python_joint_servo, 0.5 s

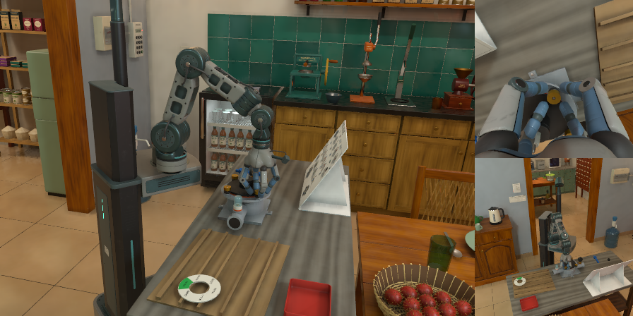R joints 114 -66 11 121 0 48 156, 206 -392 118, 0 0 -100, -91 42 0, 37, tips 0 -28 157, 28 0 158, 0 28 157, -29 0 157. Torso joints 581. Base. Camera -637 -1403 705, 56 76 -34, 81 -58 3
arm.servo_j([1.992, -1.151, 0.187, 2.113, 0.003, 0.839, 2.727])
arm.gripper.move(0.037)
arm.move_thumb(0.000, -0.028, 0.157)
arm.move_index(0.028, 0.000, 0.158)
arm.move_middle(0.000, 0.028, 0.157)
arm.move_ring(-0.029, 0.000, 0.157)
torso.move(0.581)
base.move(0.000, 0.000, 0.000)

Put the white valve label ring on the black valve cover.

arm.servo_j([2.002, -1.117, 0.111, 2.063, 0.002, 0.965, 2.635])
arm.gripper.move(0.120)
arm.move_thumb(0.000, -0.070, 0.157)
arm.move_index(0.070, 0.000, 0.158)
arm.move_middle(0.000, 0.070, 0.158)
arm.move_ring(-0.070, 0.000, 0.158)
